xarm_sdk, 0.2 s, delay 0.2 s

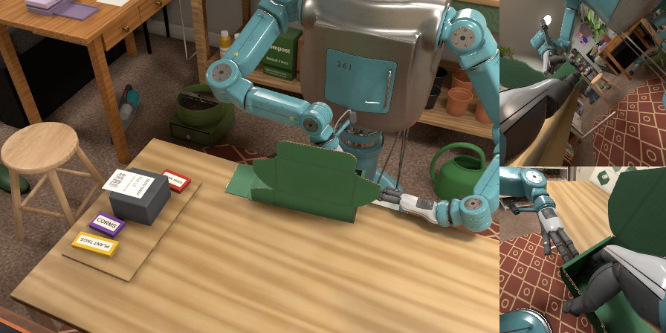R 408 67 748, -45 20 -87, 80 52 -29, 70, tips 16 2 124, 17 84 126, 6 89 124. L 420 195 672, 1 -50 -87, -2 87 -50, 28, tips 55 -104 74, 27 -143 96, 3 -152 103. Base. Camera 1398 247 1728, -66 -32 -68, -42 91 -2
right.set_servo_cartesian([407.8, 66.7, 748.0, -161.3, -23.3, 115.6])
right.set_gripper_position(616)
right.move_thumb(16.1, 1.7, 124.2)
right.move_index(16.6, 84.0, 125.9)
right.move_middle(5.7, 88.6, 124.2)
left.set_servo_cartesian([420.1, 194.9, 672.1, -150.2, 0.1, -178.9])
left.set_gripper_position(251)
left.move_thumb(55.3, -104.1, 74.3)
left.move_index(27.1, -143.2, 96.4)
left.move_middle(3.3, -151.7, 102.7)
base.move(0.0, 0.0, 0.0)

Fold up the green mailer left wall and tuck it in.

right.set_servo_cartesian([403.9, 62.8, 743.2, -160.0, -23.8, 116.5])
right.set_gripper_position(636)
right.move_thumb(14.8, 3.4, 124.3)
right.move_index(20.6, 91.3, 125.7)
right.move_middle(4.4, 89.1, 125.0)
left.set_servo_cartesian([420.9, 200.8, 673.0, -151.4, 0.1, -179.3])
left.set_gripper_position(283)
left.move_thumb(54.7, -104.1, 74.3)
left.move_index(27.0, -143.2, 96.4)
left.move_middle(2.4, -159.2, 93.5)
base.move(0.0, -0.2, 0.0)
